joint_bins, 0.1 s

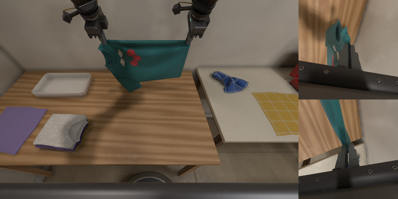R joints 122 15 -116 74 -71 16 -121, 683 -181 374, 37 0 -93, 93 0 37, 5. L joints 123 19 -116 75 -71 16 57, 682 209 373, 37 0 -93, 93 0 37, 4. Torso joints 728. Base. Head 0 52. Camera 125 0 647, 61 0 -79, 0 -100 0

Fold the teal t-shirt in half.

129 130 129 131 128 127 129 15 129 129 129 129 128 127 129 3 128 128 128 128 128 128
